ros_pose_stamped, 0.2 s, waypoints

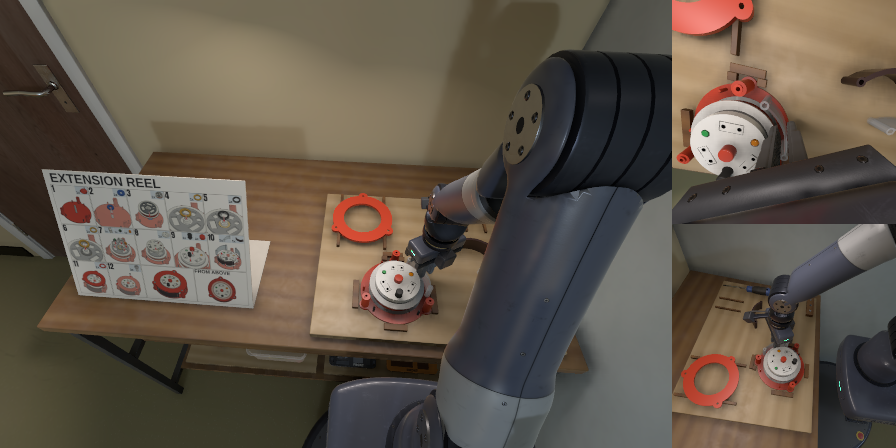R 411 -17 867, 1 0 -100, 49 -87 0, 13. Base. Camera 16 159 1511, 62 5 -78, 7 -100 0
pose: {position: {x: 0.4114, y: -0.0167, z: 0.8669}, orientation: {x: 0.968, y: 0.252, z: 0.003, w: 0.002}}
gripper: {position: 0.0125}
base: {forward: 0.0000, left: 0.0000, turn_left: 0.000}

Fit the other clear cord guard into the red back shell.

pose: {position: {x: 0.4123, y: -0.0212, z: 0.8875}, orientation: {x: 0.967, y: 0.256, z: 0.004, w: -0.001}}
gripper: {position: 0.0155}
base: {forward: 0.0005, left: -0.0003, turn_left: -0.001}
